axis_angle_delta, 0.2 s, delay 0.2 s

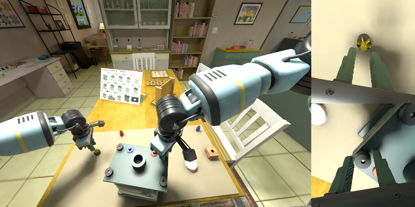R 359 -62 227, 0 0 -100, -67 74 0, 32. L 495 304 89, 0 0 -100, -97 -25 0, 24. Base. Camera 173 -8 618, 78 -7 -62, -9 -100 0

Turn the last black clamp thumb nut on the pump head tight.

right position: 0.0 0.0 -0.1; rotation: 0.00 0.00 1.00 50.5
left position: 0.0 0.0 -0.1; rotation: 0.14 0.95 -0.30 0.1
base: 0.0 0.0 0.0
